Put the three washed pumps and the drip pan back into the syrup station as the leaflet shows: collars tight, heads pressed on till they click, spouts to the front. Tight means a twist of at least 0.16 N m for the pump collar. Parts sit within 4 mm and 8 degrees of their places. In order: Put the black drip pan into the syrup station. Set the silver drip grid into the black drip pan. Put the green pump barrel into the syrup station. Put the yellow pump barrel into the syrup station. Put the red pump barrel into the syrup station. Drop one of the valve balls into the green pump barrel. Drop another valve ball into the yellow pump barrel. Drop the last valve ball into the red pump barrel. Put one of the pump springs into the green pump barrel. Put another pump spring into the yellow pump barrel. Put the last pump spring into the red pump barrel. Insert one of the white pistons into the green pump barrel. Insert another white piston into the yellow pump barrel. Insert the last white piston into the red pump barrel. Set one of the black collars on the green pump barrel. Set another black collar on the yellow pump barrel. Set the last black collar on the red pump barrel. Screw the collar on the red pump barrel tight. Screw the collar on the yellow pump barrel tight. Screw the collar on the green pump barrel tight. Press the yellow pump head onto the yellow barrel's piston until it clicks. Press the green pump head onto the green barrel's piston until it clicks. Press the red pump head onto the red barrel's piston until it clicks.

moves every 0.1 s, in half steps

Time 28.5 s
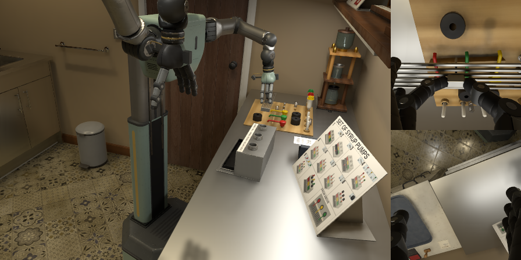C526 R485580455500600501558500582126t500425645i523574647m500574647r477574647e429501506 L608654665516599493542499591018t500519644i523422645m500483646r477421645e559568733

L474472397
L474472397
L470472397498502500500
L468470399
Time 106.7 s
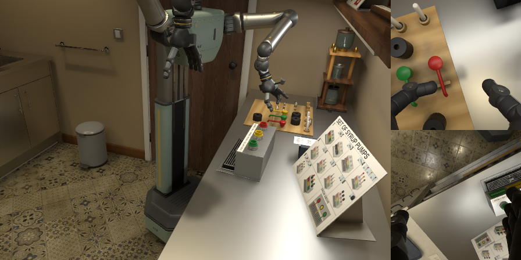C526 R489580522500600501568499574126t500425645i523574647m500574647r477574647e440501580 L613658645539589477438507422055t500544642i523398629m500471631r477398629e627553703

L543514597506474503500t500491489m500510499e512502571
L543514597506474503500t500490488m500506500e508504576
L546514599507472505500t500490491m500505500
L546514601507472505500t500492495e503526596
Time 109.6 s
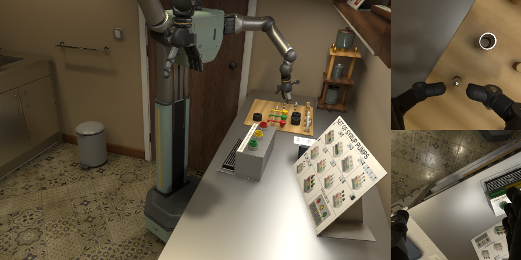C526 R489580522500600501568500574126t500425645i523574647m500574647r477574647e440502580 L653683732520596520519516403024t500522629i523399631m500480631r477398630e614570772

hold
hold
L499504504
L497510506500498500500
L497516506
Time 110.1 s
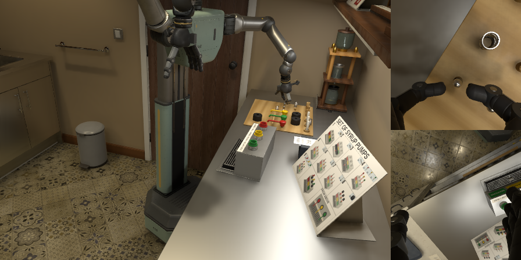C526 R489580522500600501568500574126t500425645i523574647m500574647r477574647e440502580 L652685733520596520520516403024t500522629i523399631m500480631r477398630e614570772

L498518502t500498500i500498498m500502500
L498520500t500495500m500505500
L498518500m500505500
L498510500t500496500m500505500
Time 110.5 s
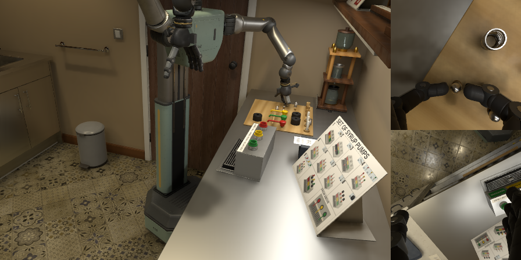C526 R489580522500600501568500574126t500425645i523574647m500574647r477574647e440502580 L653689733520596520520516403016t500518629i523400631m500484631r477398630e615571769

Lt500497500m500505500
Lt500497500m500505500
Lt500497500m500502500
Lt500496500m500499500
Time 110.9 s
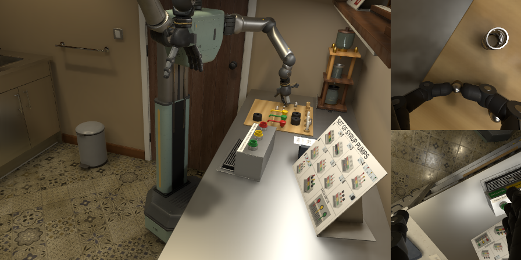C526 R489580522500600501568500574126t500425645i523574647m500574647r477574647e440502580 L652689733520596520520516403010t500515629i523400632m500487631r477398630e615571769

Lt500500499m500502499
Lt500499498i500499499m500506497r500501501
Lt500498497i500502502m500510495r500504504
L498496502i500505504m500508496r500508506
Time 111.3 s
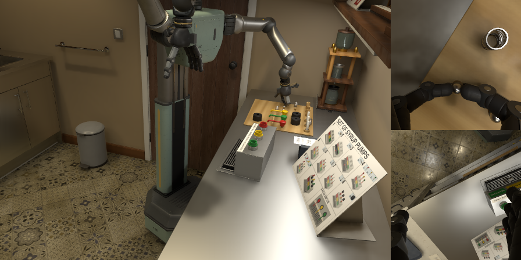C526 R489580522500600501568500574126t500425645i523574647m500574647r477574647e440502580 L653689733520596520520516403008t500515628i523402633m500489630r477400632e615571769

L498478500500502498500t500496498i500507505m500507497r500507506
L496458497500504498500i500507505r500506505
L487446480500510498500i500507505r500507505
L479442461499516496500t500495498i500507504m500507497r500506504
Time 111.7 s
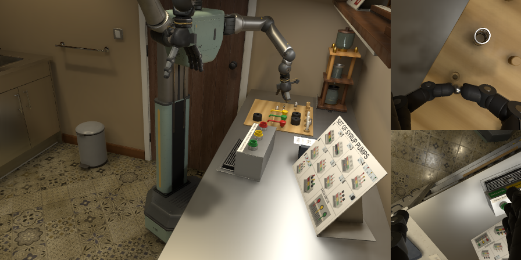C526 R489580522500600501568500574126t500425645i523574647m500574647r477574647e440502580 L651680730523596519515515402008t500515628i523410639m500490630r477409638e613570773

L467448436499520494500i500506504
L457456419499522494500m500508496r500504502
L453466407501524494500i500504502r500505503
L451474406501524496500i500502501r500505503
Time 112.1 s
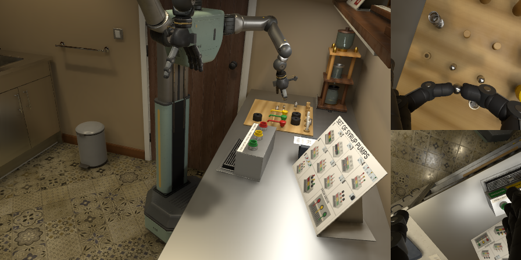C526 R489580522500600501568500573126t500425645i523574647m500574647r477574647e440502580 L643672712530594514499515401007t500515629i523416643m500490631r477414642e616569767

L451480406499524496500r500505503
L451482408497522494500i500502501r500503501
L451480408497522494500
L451480408497524496500r500501500e535482398
